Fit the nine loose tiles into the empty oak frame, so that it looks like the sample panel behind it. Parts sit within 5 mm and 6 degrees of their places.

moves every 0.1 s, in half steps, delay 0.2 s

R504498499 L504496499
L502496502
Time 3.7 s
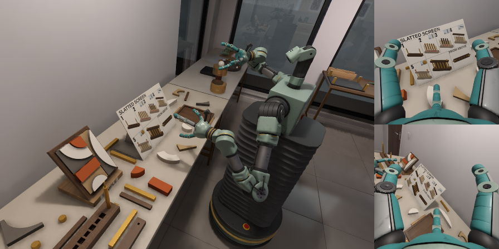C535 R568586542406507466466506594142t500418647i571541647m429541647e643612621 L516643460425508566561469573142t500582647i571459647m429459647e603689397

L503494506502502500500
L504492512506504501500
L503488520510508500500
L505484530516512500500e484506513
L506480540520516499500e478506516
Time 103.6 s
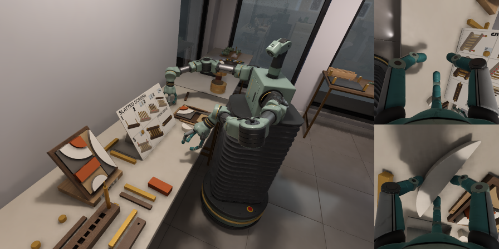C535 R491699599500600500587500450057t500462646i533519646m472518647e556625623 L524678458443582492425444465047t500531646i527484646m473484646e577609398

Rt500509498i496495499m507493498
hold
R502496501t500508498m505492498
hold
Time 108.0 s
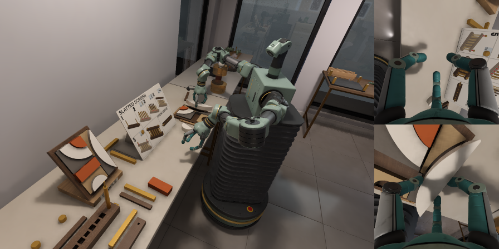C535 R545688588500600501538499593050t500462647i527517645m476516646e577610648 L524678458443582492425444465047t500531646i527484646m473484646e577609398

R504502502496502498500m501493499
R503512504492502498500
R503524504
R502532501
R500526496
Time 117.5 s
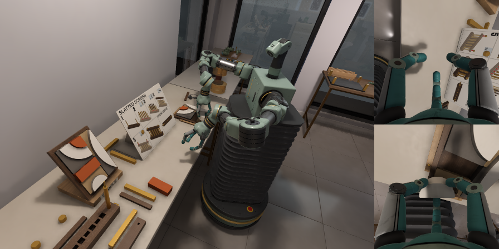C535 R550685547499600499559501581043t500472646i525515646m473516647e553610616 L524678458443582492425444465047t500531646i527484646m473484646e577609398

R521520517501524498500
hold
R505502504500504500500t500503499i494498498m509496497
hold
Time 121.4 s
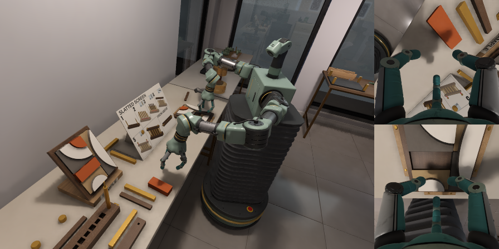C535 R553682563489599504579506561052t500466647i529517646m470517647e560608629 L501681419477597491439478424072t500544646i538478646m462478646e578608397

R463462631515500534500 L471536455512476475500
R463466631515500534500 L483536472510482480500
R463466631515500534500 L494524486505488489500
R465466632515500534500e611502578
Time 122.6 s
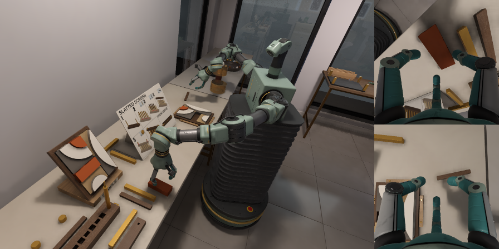C535 R535664621442578523569531565052t500466647i529517646m470517647e607605665 L493689408500600500453500412072t500544646i538478646m462478646e563615410

L503496499
hold
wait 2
R501498498
hold
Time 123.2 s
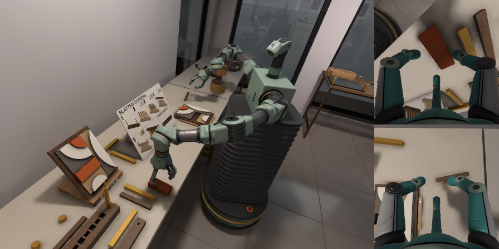C535 R535664622441577524569532565052t500466647i529517646m470517647e608606666 L493689408500600500453500412072t500544646i538478646m462478646e563615410

hold
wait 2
L502514501
L501532503
L501544503
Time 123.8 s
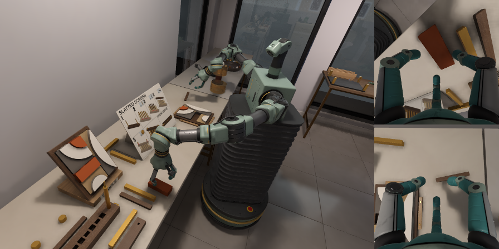C535 R534664622441577524569532565052t500466647i529517646m470517647e607606665 L493689408500600500453500412072t500544646i538478646m462478646e563615410

L502542501t500496500i497502500m503502500
L502532501500500500500t500495500i496502500m504502500
L502522501i496502500m504502500
L504512502t500495500i496502500m504502500
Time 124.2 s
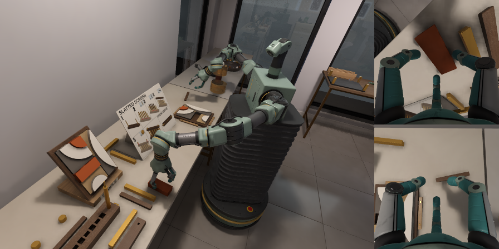C535 R534664622441577524569532565052t500466647i529517646m470517647e607606665 L493696408500600500453500412071t500543646i538478646m463478646e562619411

Lt500495500i496502500m504503500
Lt500501500i496502500m504503500
Lt500501500i497503500m499500500
Li497503500
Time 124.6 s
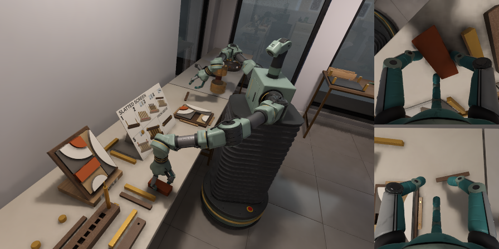C535 R534664622441577524569532565052t500466647i529517646m470517647e607606665 L493699408500600500453500412061t500539647i533480646m467481646e561621411

Li497503500
Li496503500
hold
Li496503500
Lt500497499i498502499m503502499
L502496501t500493499i495504498m507504499
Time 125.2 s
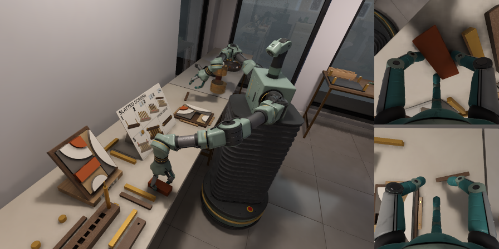C535 R534664622441577524569532565052t500466647i529517646m470517647e607606665 L493699408500600500453500412060t500541647i530482647m466480647e561621411

Lt500492498i493505497m509505498
Lm506504499
L502494501t500492498i494506498m504505499
L502484501i495507498
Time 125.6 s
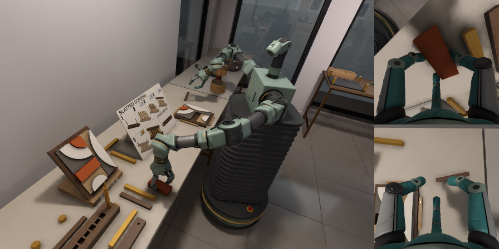C535 R534664622441577524569532565052t500466647i529517646m470517647e607606665 L493699408500600500453500412055t500539646i527483646m470482646e561621411

Re495500497 L504468502t500492499i496507499e495482506
L504436502
L504416500
L504426500i496507498m502505499
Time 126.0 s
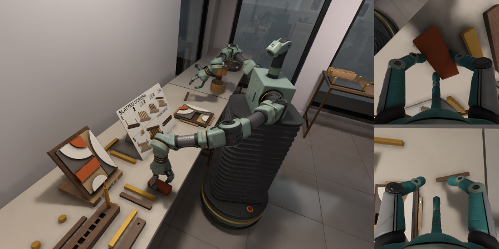C535 R534664622441577524569532565052t500466647i529517646m470517647e607606665 L492697408500600500453500412053t500539646i526483646m472482646e561620411

L504456500
hold
hold
Li497508498m501505499
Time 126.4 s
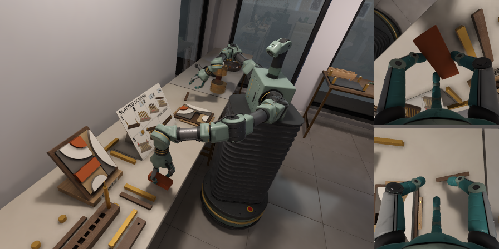C535 R535664622441577524569532565052t500466647i529517646m470517647e607606666 L493687408500600500453500412053t500540647i526483646m472483646e563614410

hold
L507490517498504499500
L519484544498512499500
L529480578499522497500
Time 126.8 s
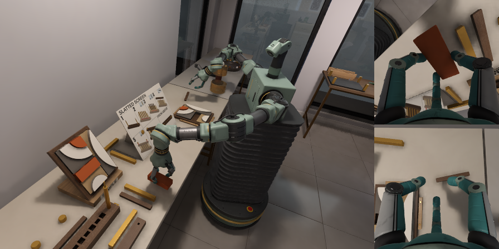C535 R534664622441577524569532565052t500466647i529517646m470517647e607606665 L493686408500600500453500412053t500540647i526484646m471483646e562614410

L540482606499530497500e510474494
L545488624499534497500e501472503
L546492631501534498500t500491498i498507499m500505500
L548494632501536498500
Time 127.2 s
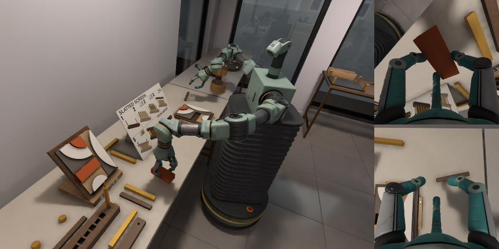C535 R534664622441577524569532565052t500466647i529517646m470517647e607606666 L496684418501600499444500417053t500540647i526484646m471483646e564611408

L548496632502536496500
L548496632502536496500
L547496633500536496500e467488542
L548496632499536497500e463482549
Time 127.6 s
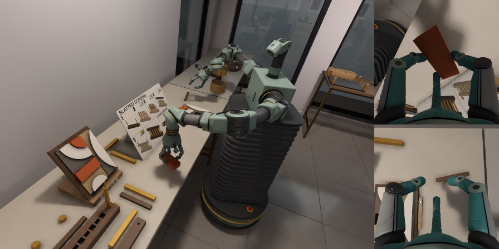C535 R534664622441577524569532565052t500466647i529517646m470517647e607606665 L504684440502600499428500430053t500540647i526484646m471483646e564607409

L548496632499536497500
R503496499 L548496632502536496500
L546496631502536496500
L546498631502534496500
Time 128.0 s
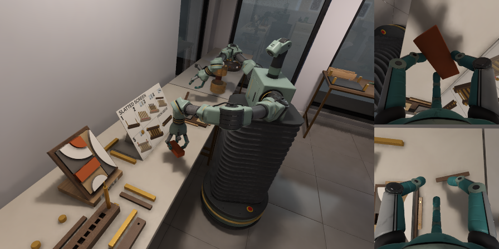C535 R534664622441577524569532565052t500466647i529517646m470517647e607606665 L511684462503600498416501446053t500540647i526484646m471483646e558604417

L546498631502534496500
L548496632502536496500
L548496632502536496500e458492597
L548496630501536498500
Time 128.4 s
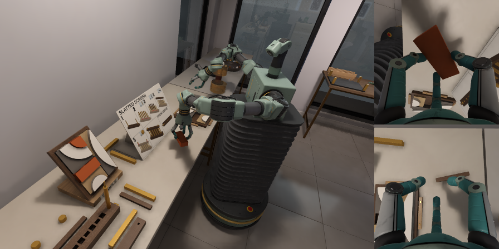C535 R534664622441577524569532565052t500466647i529517646m470517647e607606665 L518684484505600498407504465053t500540647i526484646m471483646e551603428

L547496629501536498500
L547496629502536496500
L547498629502534496500
L547498629504534497500
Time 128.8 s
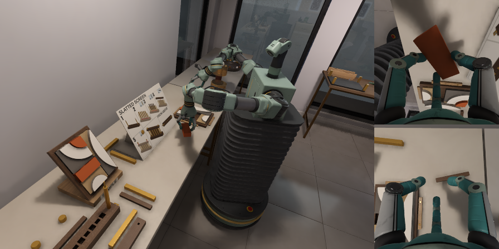C535 R534664622441577524569532565052t500466647i529517646m470517647e607606665 L526684506506600497401505485053t500540647i526484646m471483646e544602445

L547498629504536497500
L547496629504536497500
L547496629502536496500
L547500629502534496500
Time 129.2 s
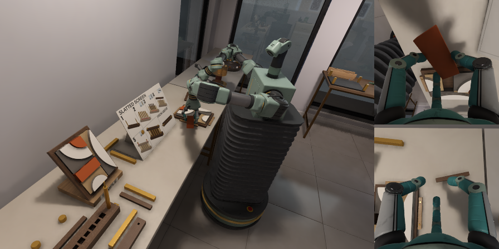C535 R534664622441577524569532565052t500466647i529517646m470517647e607606665 L533684528507600496400507505053t500540647i526484646m471483646e540603464

L545502624504534497500e511522621
L540506606504530497500e514524604
L531514579504522497500e514524582
L520514550503514499500e509528555
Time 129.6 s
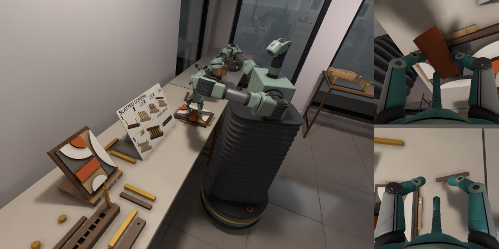C535 R535664622441577524569532565052t500466647i529517646m470517647e607606665 L541684550509600495404510526053t500540647i526484646m471483646e540606485

L510510525e505518527
L505502507502504501500
hold
hold
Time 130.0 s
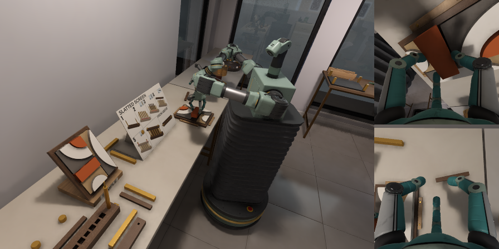C535 R534664622441577524569532565052t500466647i529517646m470517647e607605665 L545687561509599496407510536053t500540647i526484646m471483646e542610496

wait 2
L501496498
L503498499
L503504499
L505516498
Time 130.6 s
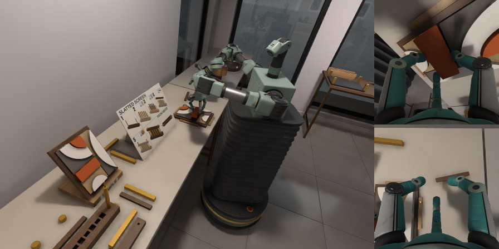C535 R535664622441577524569532565052t500466647i529517646m470517647e607605665 L545687562509599496408510537053t500540647i526484646m471483646e542610496

L504530497
L503530499
L499520502
L499510502501500503500
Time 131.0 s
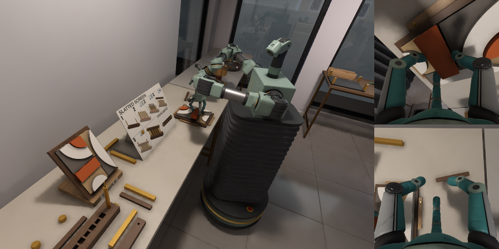C535 R535664622441577524569532565052t500466647i529517646m470517647e607605665 L545690562509599496408510537053t500540647i526484646m471483646e542612496

L500506500503502508500
L505506498504502511500
L508504497506500512500
L508506497506500512500
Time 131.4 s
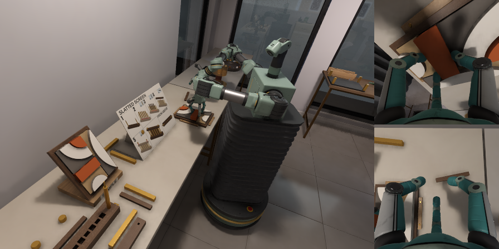C535 R534664622441577524569532565052t500466647i529517646m470517647e607605665 L545693562507600496407508537053t500540647i526484646m471483646e542614497

L507508499506500512500
L505512498505500509500
L504512495504500506500
L503508495502500505500
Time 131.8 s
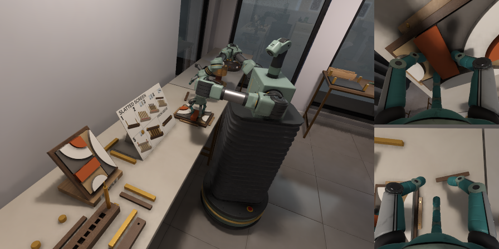C535 R534664622441577524569532565052t500466647i529517646m470517647e607605665 L545695562501600499407501537053t500540647i526484646m471483646e542614496

L502504496
hold
hold
hold
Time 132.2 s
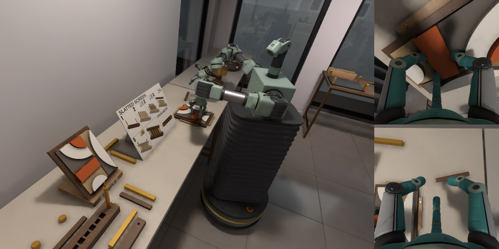C535 R535664622441577524569532565052t500466647i529517646m470517647e607605665 L545697562498600501407498537053t500540647i526484646m471483646e542615495

L502498496500500500500t500495499i499503499m500502500
Lt500499500i499500500m500500501
Lt500501500i501499500m499499500
L504492497t500503500i503499500m497499500
L503472499t500504500i504499500m496498500
L501448498502500505500t500504500i509496500m493496500
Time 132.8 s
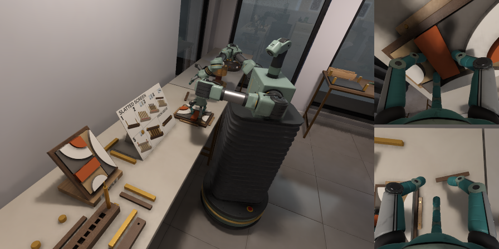C535 R534664622441577524569532565052t500466647i529517646m470517647e607605665 L545697562498600501407498537055t500542647i526483646m471483646e542615495

L494428480506500514500t500501499i508496500
L488420456512500526500t500501499i508496500m495497500
L477430427515500534500t500508500i512494500m490494500
L472444406517500539500t500508500m490494500
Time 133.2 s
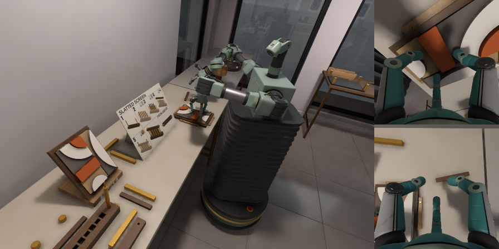C535 R534664622441577524569532565052t500466647i529517646m470517647e607605665 L545689561494600502407493537069t500546647i535479646m464480646e542610494

L467464393517500539500
L467476389518500540500i503498500
L465484388517500539500
L465488388517500539500
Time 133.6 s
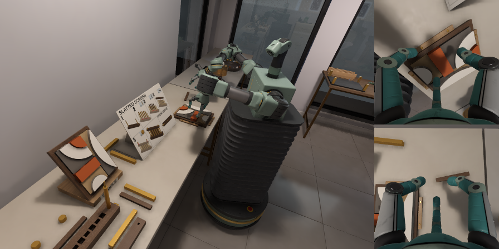C535 R535664622441577524568532565052t500466647i529517646m470517647e607605665 L539680546472595512412470535089t500553647i545474647m455474646e541600477

L466492390518500537500
L468494396517500535500
L474496412514500531500
L479496432510500525500
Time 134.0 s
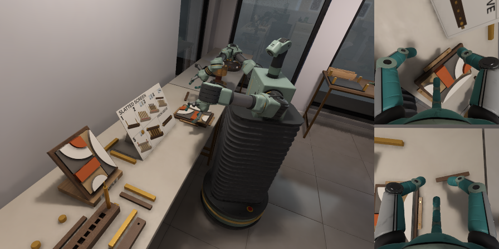C535 R535664622441577524569532565052t500466647i529517646m470517647e607606665 L532678528452585521421448531090t500554646i546474647m454474646e542601456

L489496459
hold
hold
hold
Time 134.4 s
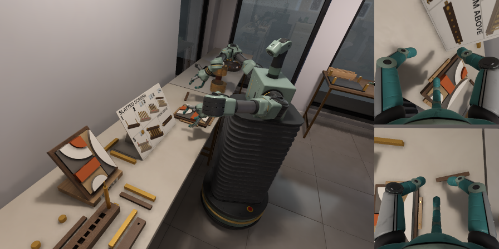C535 R535664622441577524569532565052t500466647i529517646m470517647e607606665 L528678517442577526428436528090t500554646i546474647m454474646e545607440

hold
L502498496
hold
hold
hold
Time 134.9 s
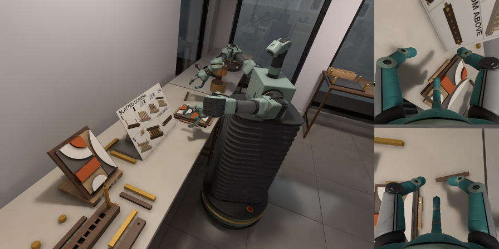C535 R534664622441577524569532565052t500466647i529517646m470517647e607606665 L528678517441577526428436528090t500554646i546474647m454474646e545607439

hold
hold
hold
hold
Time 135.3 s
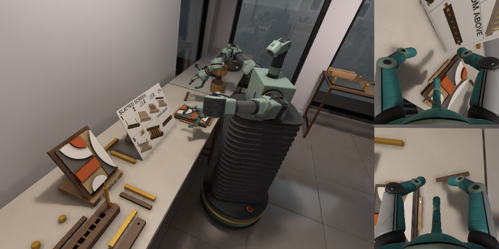C535 R535664622441577524569532565052t500466647i529517646m470517647e607606665 L528678517441577526428436528090t500554646i546474647m454474646e545607439

hold
hold
hold
hold
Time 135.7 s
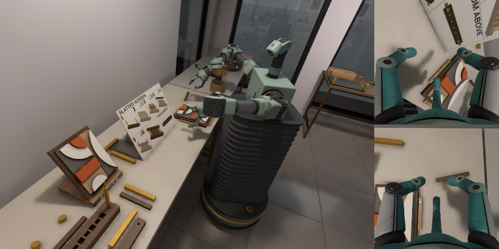C535 R535664622441577524569532565052t500466647i529517646m470517647e607606665 L528678517441577526428436528090t500554646i546474647m454474646e545607439

done
